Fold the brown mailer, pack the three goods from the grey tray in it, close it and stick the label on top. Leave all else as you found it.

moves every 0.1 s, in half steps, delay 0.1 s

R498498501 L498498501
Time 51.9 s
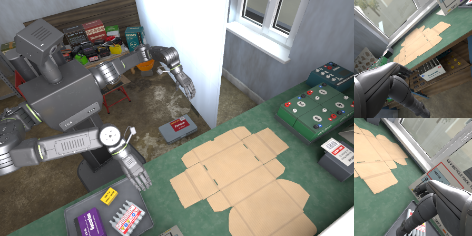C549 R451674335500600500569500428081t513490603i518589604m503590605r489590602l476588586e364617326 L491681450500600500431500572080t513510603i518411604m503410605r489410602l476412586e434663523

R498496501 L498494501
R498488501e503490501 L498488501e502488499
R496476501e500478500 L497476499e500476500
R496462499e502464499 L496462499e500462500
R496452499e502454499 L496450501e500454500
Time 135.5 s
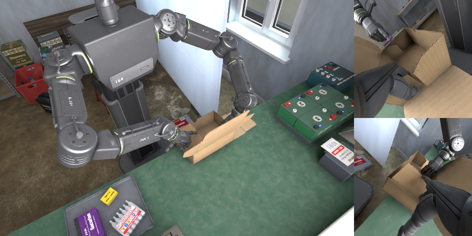C549 R487690376485599491585517549081t514474596i526627572m504534554r491531549l486526581e422609327 L541709406500600500586500550000t514466604i517456604m502459604r490458600l477459591e543631477

R509502508504498492500t498526509i490453531m499540551r498537552l490550511
R512502513507498489500t499523507i491460521r498545546l493543505
R513504515507498487500t500514502i496475508
R515510516509498487500i499486503
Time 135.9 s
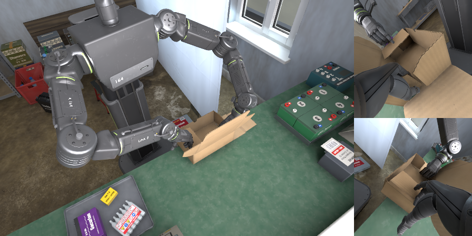C549 R488689378490599494586512550062t513496604i519589603m504552598r490555598l477569593e421610326 L541709406500600500586500550000t514466604i517456604m502459604r490458600l477459591e543631477

R521514521509496487500t500504500i500491501e504522507
R521514521509496489500t500515499i500482501m499505505r499496501l500493501
R519512519507496489500t500511498i500484499m500502504r500491500l500491501
R515508516509496487500t500503499i500496500m500503503r500498500l500497500
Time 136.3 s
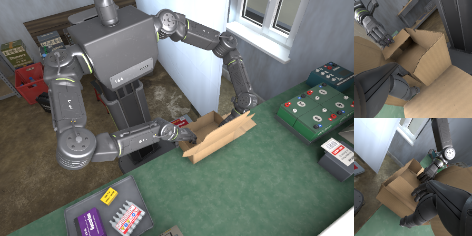C549 R492690381499600499585502552049t513508605i518572606m503566604r490570602l477573592e420614327 L541709405500600500586500550000t514466604i517457604m502459604r490458600l477459591e543631477

R514508517509496487500t500492499i500509499m500514502r500509500l501504500
R513514515507498489500i500511500m500515501 L499518504
R507528510i500506500m500511500 L499512504
R503540503m500503499l500503499 L499504503
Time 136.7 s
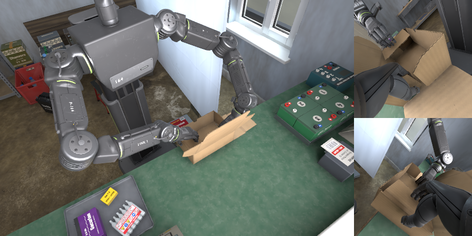C549 R494692384506600504584492554053t513508604i518572605m503574606r489572602l477573592e420618328 L541709405500600500586500550000t514466604i517457604m502459604r490458600l477459591e543631477

R498548501m500499499r500501500 L499498503
R497550499m500496499 L499494503
R496550499
R496542499
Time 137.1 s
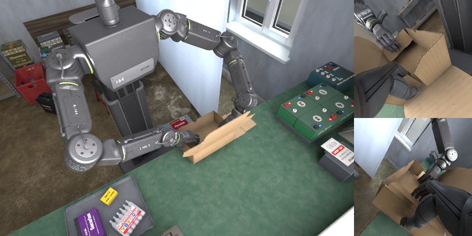C549 R495699384507600505584491553057t513505604i518574605m503576605r489574602l477574592e420623330 L541708406500600500586500550000t514466604i517456605m502458605r490458600l477459591e543631478

Rm500499500
R496510501m500499500
hold
Rm500499500
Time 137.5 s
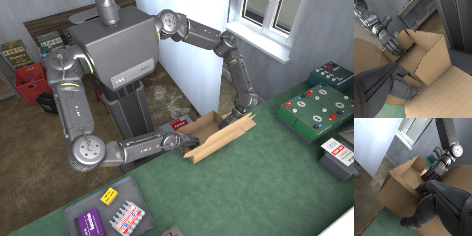C549 R495705384507600505584491553056t513505604i518574605m503574605r489574602l477574592e420627331 L541708406500600500586500550000t514466604i517456605m501458605r490458600l477459591e543631478

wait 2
Rm500498500
Ri499499500 L496500499
Rm500499501
Rm500499501
Ri500499500
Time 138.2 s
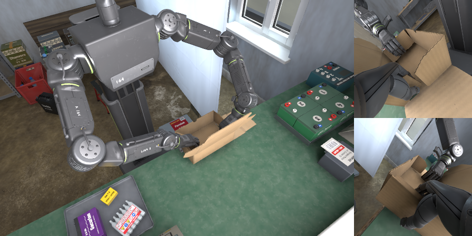C549 R495705384507600505584491553056t513505604i517574605m503574606r489574602l477575592e420627331 L541708406500600500586500550000t514466603i517456605m502458605r490458600l477459591e543631478

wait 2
R496500499496500508500t500507500i500494500r500495500l500496500
R495500497490500514500i500495500m500500499l500496500
R493500498485500519500t500501500i501500500r500495500l500498500
R493500498486500521500t500506500i500496500m500498499r500497500l499499499
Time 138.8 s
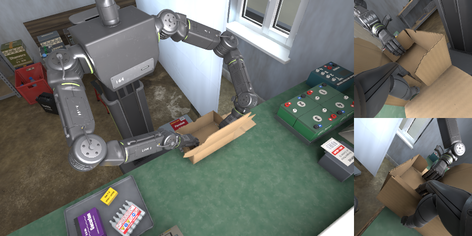C549 R494705384504600502584496554050t513510604i517571605m503573606r489570602l478570593e421625331 L540708406500600500586500550000t514466603i517456605m502458605r490458600l477459591e543631478

R493500498486500523500i500495500r500499500l499500498
R493500498488500521500t500507500i500494500m500497500l499500498e545466509
R495500497490500516500i500494500m500496500r500499500l499499498 Lt503468482i499517491m503510494r500501500
Rt500503500i500493500l500498499
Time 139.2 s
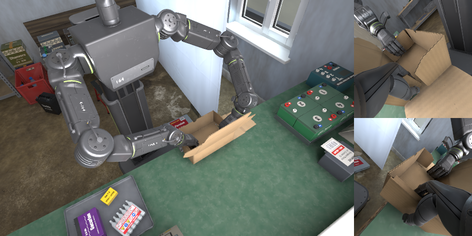C549 R493705383490599494584511553043t513515604i518570605m503571605r489569602l477567592e428621333 L540708406500600500586500550000t514466603i517456605m502458605r490458600l477459591e543631478

R496498499500500500500t500503499i500493499m500496500l500497500
R493498498504500492500t500504499i500494499m500497500r500499500l500497500
R493500498505500490500t500504500i500495499m500497500
R491500499505500490500t500503500i500495500r500499500l500498500
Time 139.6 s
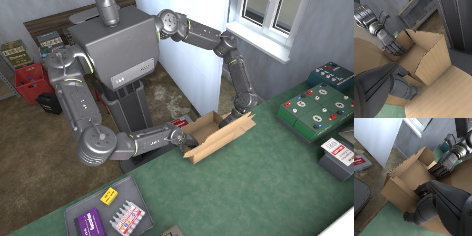C549 R493705383489599493584513553035t513518603i518565605m503566605r489568602l477564592e429619333 L540708406500600500586500550000t514466604i517456605m501458605r490459601l477459591e543631478

R491502497507500489500m500498500r500499500l500498500
R491500497505500490500t500502500i500494500m500497500l500498500
R491500497504500492500t500504500i500496500r500499500l500498500
R491500497i500496499m500498500l500498500
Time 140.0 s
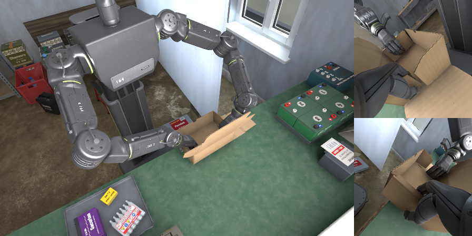C549 R492705382495600496584506553030t513521604i518563605m503564605r489567602l477562592e425622331 L540708406500600500586500550000t514466604i517456605m501458605r490459601l477459591e543631478

R491502497502500499500t500506499i500495499m500497500r500498500l500497500
R492502496t500506499i500494499m500496500
R492500496501500502500t500507498i500494499r500498499l500498500 Li499518491m503511493r500502499
R493500498t501507498i500493499m500496499r500498499l500498500
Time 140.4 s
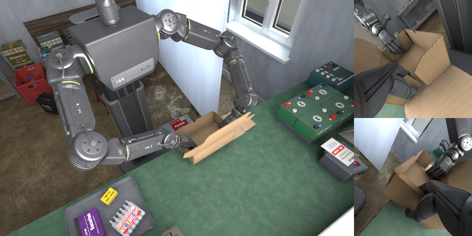C549 R491706382497600498584504554022t513526603i518560605m503561605r489565602l477559592e423622330 L540708406500600500586500550000t514466604i517456605m501458605r490458601l477459591e543631478

R494498500t501507498i500493499m500496499r500498500l500498500
Rt501507498i500493498l500498500
Rt500507498i500493498m500497499r500498500l500498500
Rt500507498i499493499m500497500r500498500l500498500
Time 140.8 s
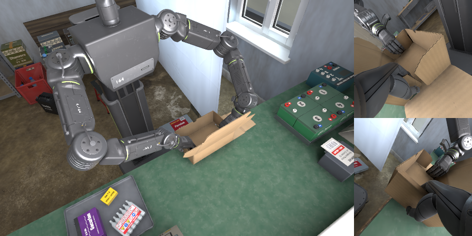C549 R490706381496600498584505554012t514531602i518555604m503557604r489563602l477556592e423622330 L540708406500600500586500550000t514465604i517455605m503458605r490459601l477459591e543631478

Rt500508498i499493499m500497500r500498500
Rt501509497i500493498m500497500r500498500l500498500
Rt501510496i500492497m500496499r500498500l500497500
Rt501512495i500491497r500497500
hold
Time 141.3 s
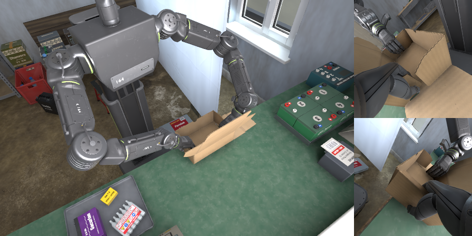C549 R490706381496600498584505554005t513534602i518552604m503553604r489560602l476553592e423622330 L541708406500600500586500550000t515465604i517455605m503458605r490459600l477459591e543631478

Rt502514494i499490497m500496499r500497499
Rt502515494i499489497r500497499l501499500
R496498499t502516493i499488496m500495498l501498500 Lt503469481i499519490r500500501
Rt502518492i500487495m501494498r500498500
R496498499498500501500t502519491i500486495m501493498
Rt503520490i500485494r500498500l500498499 Li499518490r501503499
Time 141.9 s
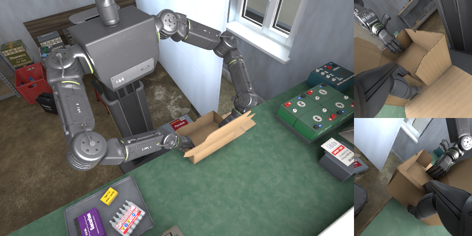C549 R490705381496600498584505554005t513535602i517552605m503552604r489555601l477552592e422622330 L541708406500600500586500550000t515465604i517455605m503458605r490459601l477459591e543631478

Rt503521489i499484494m500492497
Rt503522489r500498500
Rt503523487i499483493m500491496r500498500
R498504501501500497500t503525487i500482493r500498500
R499514503503500495500t503521490i500485494m500492497
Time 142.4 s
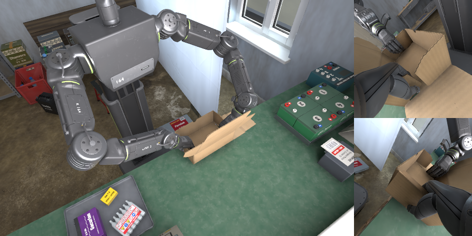C549 R490705381496600497584505554004t513535602i517551605m504552605r489553601l476551591e423621330 L540708406500600500586500550000t515465604i517455605m503458605r490460601l477459591e543631478

R499522503503500495500t502517492i499487495m500493497l500499500
R496526501503500495500t501515493i498490496m500495498
R498530501t502515494i499491497m500496499
R498532501501500497500t502514495i499492498m500497500
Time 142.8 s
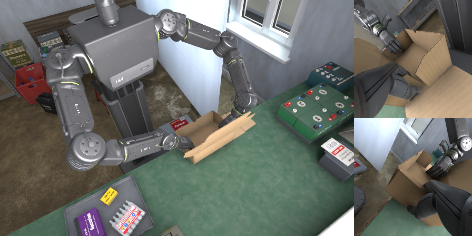C549 R490707381499600499584502554004t513533603i518549604m503550604r489552601l476551591e421623330 L540708406500600500586500550000t515465604i517455605m503458605r490460601l477459591e543631478

R497526499t502513495i500493498l501499500
R496524499502500499500
Rt501513495m500499499
Ri499495498
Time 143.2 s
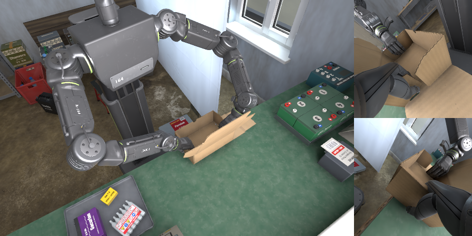C549 R490708382501600499584500554005t513532603i518548604m503549604r490551601l477550591e421625331 L540708406500600500586500550000t515465604i517455605m503458605r490460601l477459591e543631478

hold
hold
Rt501513496
hold
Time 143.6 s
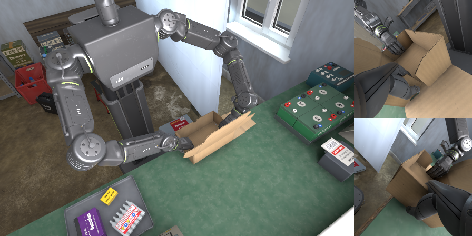C549 R490708382501600499584500554005t513531603i517548604m503549604r490551601l477550591e421625331 L540708406500600500586500550000t515465604i517455605m503458605r490460601l477459591e543631478

Rm500499500 Lt502472484i500517492r500501499
Lt500486494i500508497m501505497r500501500
Lt500501500i501500500m500499500r500499500
Li501499500l500499500
Lt500501500i500498500m500498500r500498500l500498500
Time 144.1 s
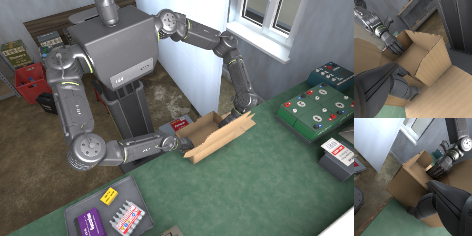C549 R491708382501600499584500554005t513531604i517548604m503549604r490551601l477550591e421625331 L540708406500600500586500550000t515467604i517455605m504457605r490460601l477459591e543631478

Lt500501500i499498500m500498500r500497500l500497500
Lt500503500i499496500m500496500r500496500l499495500
Lt499510500i500490500m500489500r500487501l499487501
Lt499514500i501485500m500484500r500484501l499483501
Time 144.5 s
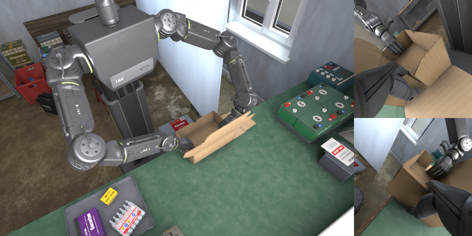C549 R491708382501600499584500554005t513531604i517548604m503549604r490551601l477550591e421625331 L540708406500600500586500550003t515469604i516452605m503454605r490456601l477456591e543631478

Lt498513500i501487500m500486500l500486501
Li501493500m500491500r500490500l500490500
Lr499494500l501494500
hold
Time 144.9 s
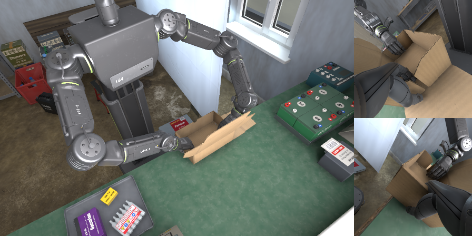C549 R491708382501600499584500554005t513531604i517548604m503549604r490551601l477550591e421625331 L540708406500600500586500550033t513483604i517437605m503438605r490440602l476438592e543631478

hold
Lr500499500
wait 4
L499482503500496500500
L499458504500490500500
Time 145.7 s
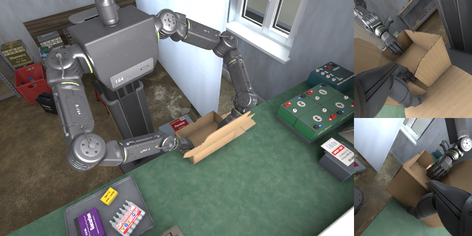C549 R490708382501600499584500554005t513531604i517548604m503549604r490551601l477550591e421625331 L540708406500600500586500550036t512485604i518437605m503436605r489436602l477435592e543631478

L502426508500490500500
L505398511
L521402529501494497500
L544426553505490494500
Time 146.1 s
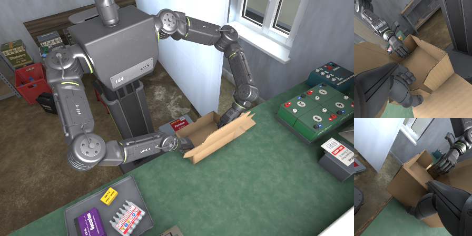C549 R491708382501600499584500554005t513531604i517548604m503549604r490551601l477550591e421625331 L541696407500600500584500555036t512485604i518437605m503436605r489436602l477435592e545625483

L562460579508484493500
L574484592508482493500
L579496599510480493500
L581500599510480491500
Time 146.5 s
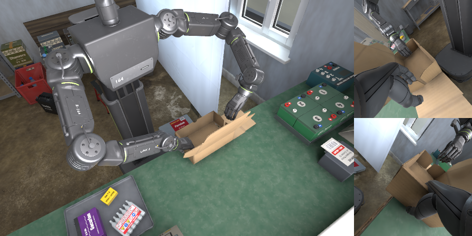C549 R490708382501600499584500554005t513531604i517548604m503549604r490551601l477550591e421625331 L551686420504600503579495561036t512485604i518436605m503436605r489436602l477435592e544614494

L579502599509480489500
L575506600509478489500
L560516601508470491500
L542528596506462494500
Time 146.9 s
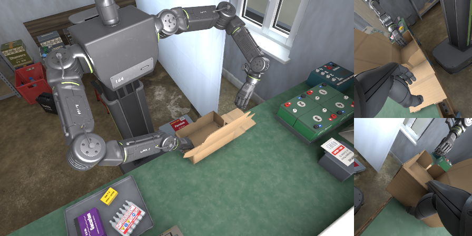C549 R491708382501600499584500554005t513531604i517548604m503549604r490551601l477550591e421625331 L565687438509599509570487571036t512485604i518436605m503436605r489436602l477435592e542606501

L521540588505458496500
L505546576506456498500
L495550571504454499500
L489550566502454499500
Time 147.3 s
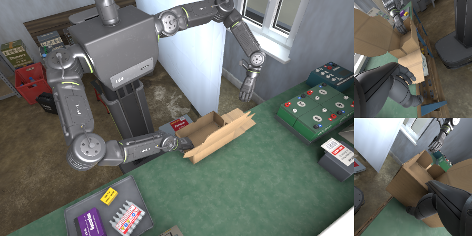C549 R491708382501600499584500554005t513531604i517548604m503549604r490551601l477550591e421625331 L571693454509598515549483585036t512485604i518436605m503436605r489436602l477435592e540600506

L489552566502454499500
L489552566502454499500
L489552566502454499500
L488550564502454499500
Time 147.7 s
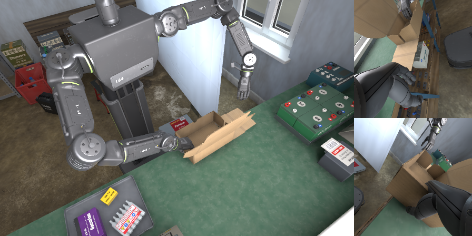C549 R490708382501600499584500554005t513531604i517548604m503549604r490551601l477550591e421625331 L569703467504598518523482596036t512485604i518436605m503436605r489436602l477435592e539598508

L493536550501466497500
L496520526
hold
hold
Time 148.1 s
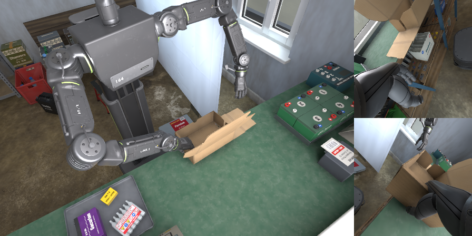C549 R490708382501600499584500554005t513531604i517548604m503549604r490551601l477550591e421625331 L568710476501598519501481598036t512485604i518436605m503436605r489436602l477435592e538599509

hold
hold
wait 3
Lt500511500i500490500m500509500r500508500l500509500
Lt501517501i500491501m500510499r499511499l500514499
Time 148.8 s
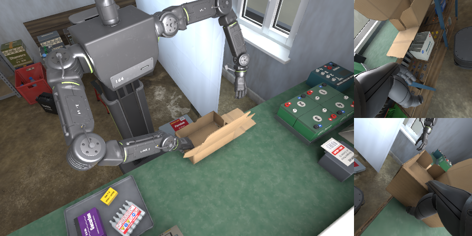C549 R490708382501600499584500554005t513531604i517548604m503549604r490551601l477550591e421625331 L567710476501598519501481598036t512485604i518436605m503437605r489436602l477435592e538599509

Lt502521499i500485499m500514495r500514496l500514499
Lt502522496i501485498m501514494r501514495l502512497
Lt502521494i502485497m501513493r502513494l504512496
Lt501518493i502485496m501512492r501512493l504511495
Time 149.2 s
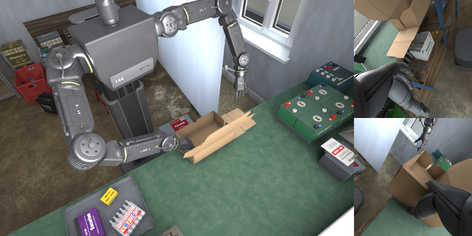C549 R490708382501600499584500554005t513531604i517548604m503549604r490551601l477550591e421625331 L567710476501598519501481598062t514511603i518417604m504454600r490454598l478453590e538599509

Lt500512494i502485495m500511491r501512492l504510494
Li501486494m501510491r501511491l504510494
Li501487492m500509490r501510491l503509493
Li501489493m500508490r501509490l504508492
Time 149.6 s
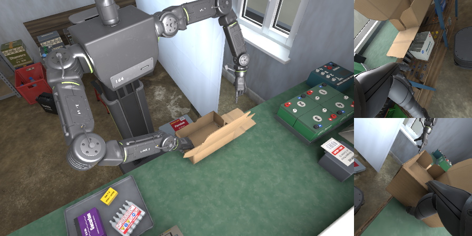C549 R490708382501600499584500554005t513531604i517548604m503549604r490551601l477550591e421625331 L567710476501598519501481598078t515525597i520399598m505468589r491469588l483467583e538599509

Li501489492m500507489r502508490l504508492
Li501490492m500505490r501507489l504506492
Lm500503492r501505490l503504493
L500504494i501495495m500501494r500503492l503502495
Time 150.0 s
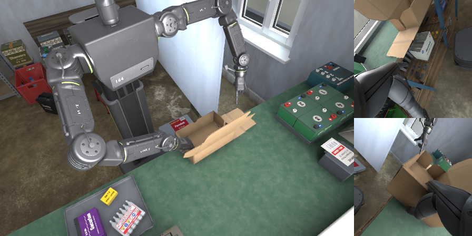C549 R490708382501600499584500554005t513531604i517548604m503549604r490551601l477550591e421625331 L567710476501598519501481598080t515526596i522385588m504477575r493479575l485476573e538599509

L501526477i501496495m500500495r500501494l503501495
L501546456i501496495m500499496r500500495l502500496
L499542442i500496495m500499496r500499496l502499496
L496518440i500496495m500498496r500499496l502499496
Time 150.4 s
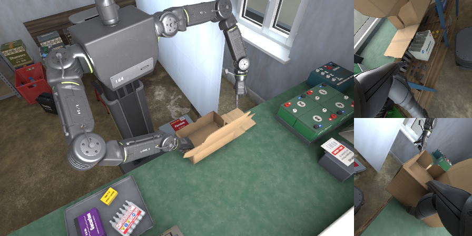C549 R490708382501600499584500554005t513531604i517548604m503549604r490551601l477550591e421625331 L568715471500598519501481598080t515526596i523381584m505477569r494480567l485478567e539603508

L495484456500504500500m500498496r499498496l502499496
L496456472500508500500m500498496r499498496l502499496
L497440484500512500500i501496494m500498496r499498496l502499496
L500434485500514500500m500498496r499498496l502499496
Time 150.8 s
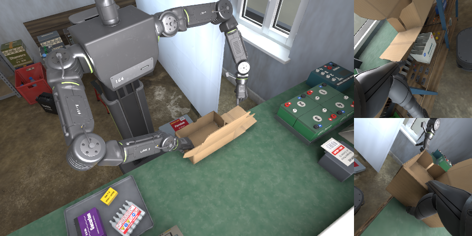C549 R490708382501600499584499554005t513531604i517548604m503549604r490551601l477550591e421625331 L567712464501598519504481598080t515526596i522379581m505474563r493478561l485477562e539605507

L504432478500522500500m500498496r499498496l501499496
L506428467498532501500i500496494m500497496r499498497l501499496
L506428458499538503500i499496494m500497497r499497497l501499496
L506430452497540503500i498496494m500497497r500497497l501499496
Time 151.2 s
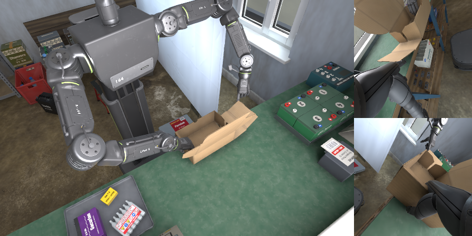C549 R491708382501600500584499554005t513532604i517549604m503550604r490551601l477550591e420625331 L568700460504598518519481596080t515526596i523377579m505471558r493476556l484476557e538598509

L502438445497542503500i498496494m500497497r500497497l501499496
L500446439495542504500m500497497r500497497l501498496
L497452436493542504500i501496494r499497497l500498497
L493456437493540504500i503498496r499497497l500498497
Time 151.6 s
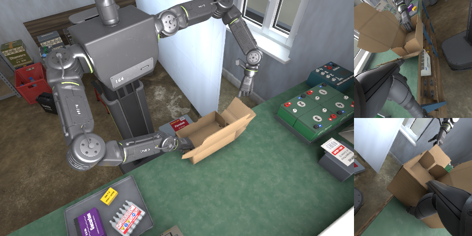C549 R491708382502600500584499554005t513532604i517549604m503550604r490551601l477550591e420625331 L568689450507599514544484588080t515526596i521374575m504467554r493472552l484474552e539597508

L483460432493536504500i504500499r499497498l500498497
L471466425495532504500i505501501l500498497
L461468422497528503500i504499499l500498497
L457472421497526503500i501497496l500498497e517524467
